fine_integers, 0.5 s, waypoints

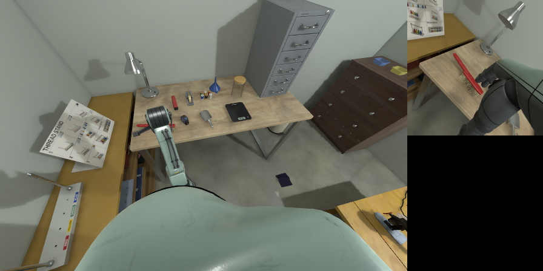R 596 -19 284, 0 0 -100, 100 0 0, 115, tips 19 -13 148, 27 125 149, 5 126 150, -16 126 145. Base. Head -26 54. Camera 96 -33 865, 53 -26 -81, -44 -90 0
59556,-1870,28404,-22221,-22199,-12,11520,1935,-1282,14754,2732,12511,14912,512,12570,14987,-1625,12612,14545,0,0,0,-4599,9375

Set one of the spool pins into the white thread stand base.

59520,-1779,28345,-22229,-22196,-13,11520,1933,-1277,14756,2733,12508,14913,511,12569,14988,-1626,12610,14546,2,0,2487,-4599,9375
